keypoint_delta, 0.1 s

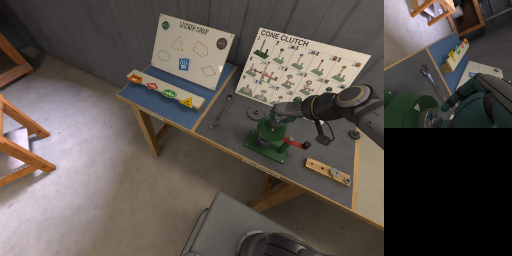R 284 452 334, 18 95 27, -86 2 52, 6, tips 12 26 104, 13 53 106, 6 37 62. Base. Camera 1460, 0 83 55, 100 0 0

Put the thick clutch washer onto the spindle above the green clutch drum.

R499494499501500499501500500t500500500i500500500m500500500 B500500500
